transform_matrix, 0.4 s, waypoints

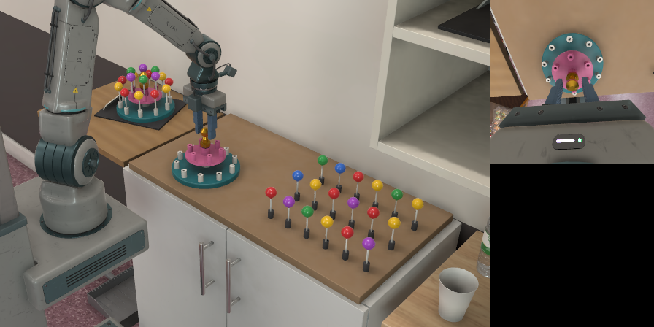R 443 -35 139, 1 0 -100, 2 -100 0, 37. Base. Camera -565 -1136 976, 61 58 -53, 69 -72 1
matrix: 1.000 0.016 0.009 0.443 0.016 -1.000 0.004 -0.035 0.009 -0.004 -1.000 0.139; gripper: 0.037
base: 0.000 0.000 0.000

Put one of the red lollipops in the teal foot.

matrix: 1.000 0.016 0.008 0.442 0.016 -1.000 0.003 -0.037 0.008 -0.003 -1.000 0.158; gripper: 0.044
